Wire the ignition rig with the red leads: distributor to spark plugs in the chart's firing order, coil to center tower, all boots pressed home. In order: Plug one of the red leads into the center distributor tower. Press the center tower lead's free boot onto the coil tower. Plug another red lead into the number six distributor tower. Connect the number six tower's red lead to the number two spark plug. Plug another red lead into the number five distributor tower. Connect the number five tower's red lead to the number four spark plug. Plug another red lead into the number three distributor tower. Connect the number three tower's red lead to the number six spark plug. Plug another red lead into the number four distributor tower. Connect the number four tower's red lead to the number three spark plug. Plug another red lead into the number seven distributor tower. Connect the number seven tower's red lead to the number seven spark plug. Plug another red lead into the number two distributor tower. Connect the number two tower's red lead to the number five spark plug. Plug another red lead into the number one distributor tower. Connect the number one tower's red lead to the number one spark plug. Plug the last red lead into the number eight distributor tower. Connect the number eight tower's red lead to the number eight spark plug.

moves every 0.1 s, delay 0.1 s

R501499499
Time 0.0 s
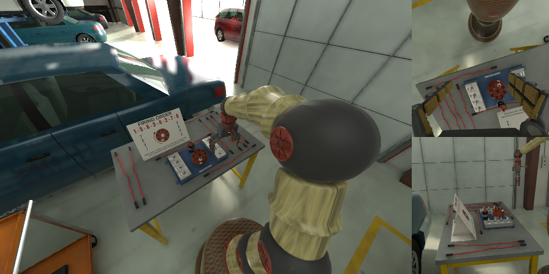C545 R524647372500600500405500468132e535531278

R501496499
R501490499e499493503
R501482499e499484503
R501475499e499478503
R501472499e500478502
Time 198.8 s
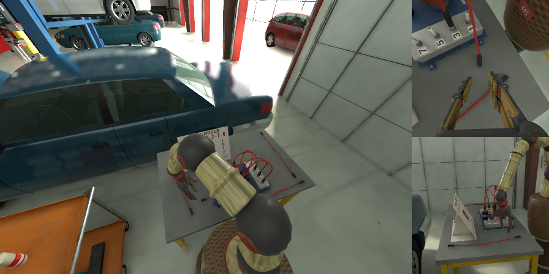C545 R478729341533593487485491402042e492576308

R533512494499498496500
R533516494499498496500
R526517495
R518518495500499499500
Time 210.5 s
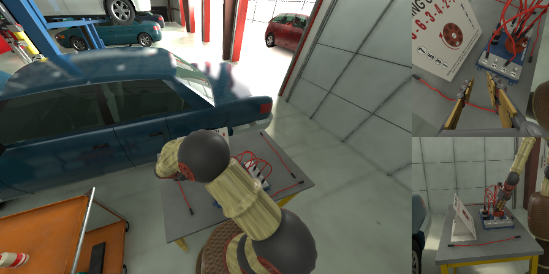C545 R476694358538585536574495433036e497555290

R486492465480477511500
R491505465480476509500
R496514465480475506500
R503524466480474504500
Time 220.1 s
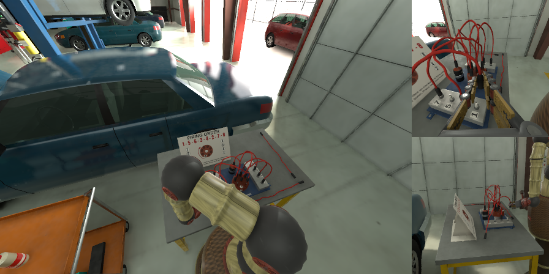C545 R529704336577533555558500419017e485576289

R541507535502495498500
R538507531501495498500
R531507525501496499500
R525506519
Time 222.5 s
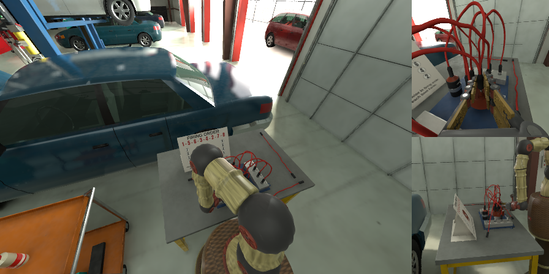C545 R551715356575526561563500423017e499592313

R502508498
R502507499
R501506499
R501503500e501504499
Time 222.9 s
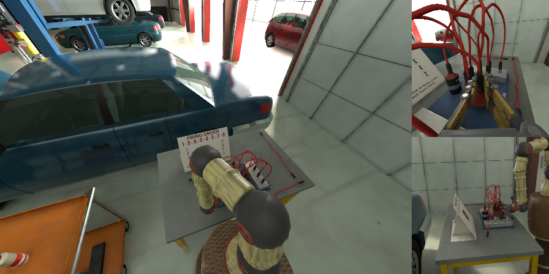C545 R551718356574526562564501423017e498596314

hold
hold
hold
hold
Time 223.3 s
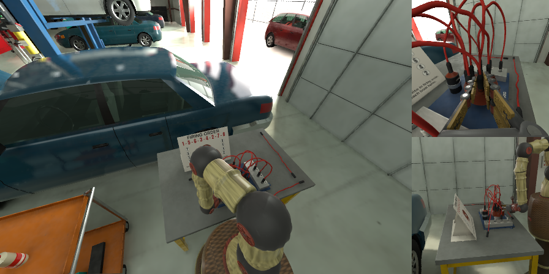C545 R551718356574526562564501423017e499596314

R502500500
R502502500
R502505500
R502507500
R503508500
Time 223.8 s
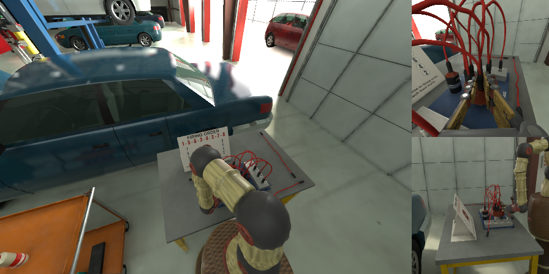C545 R551719356574526562564501423017e498597314

R503509500
R503510501
hold
hold
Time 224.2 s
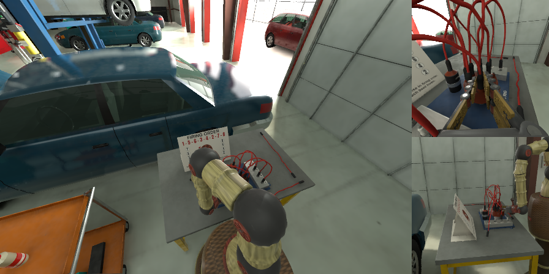C545 R551721356575524562564501423017e497600316

hold
R502502499
R501498498
hold
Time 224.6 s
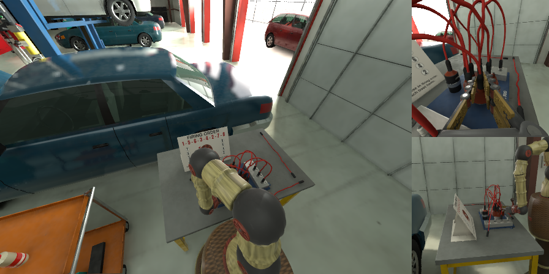C545 R551721357575524562564501423017e497600316

R501498498
hold
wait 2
R501499498500500500510
R501500498500500500508
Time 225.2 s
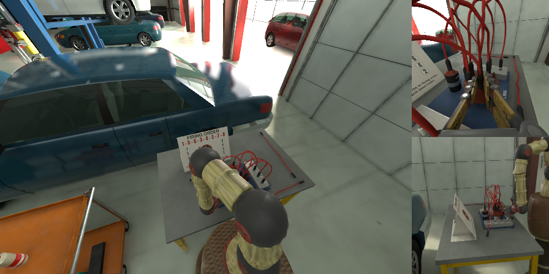C545 R551721355574526562564501423017e497598314

hold
hold
hold
hold
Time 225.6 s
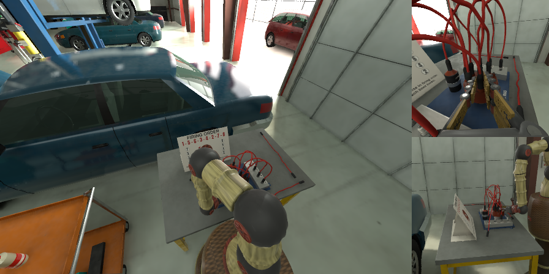C545 R551721355574525562564501423020e497599314

hold
R500498498
R497497496
R492495492
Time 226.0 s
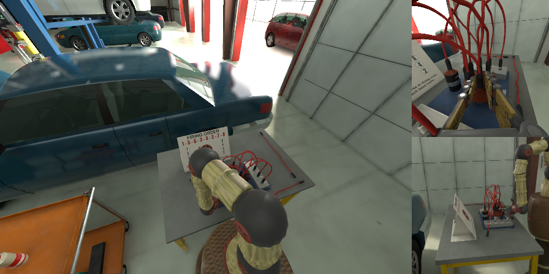C545 R550721355574526562564501423025e497599314

R487493488
R478494483499502501500
R471496478499504501500
R462499475498507502500
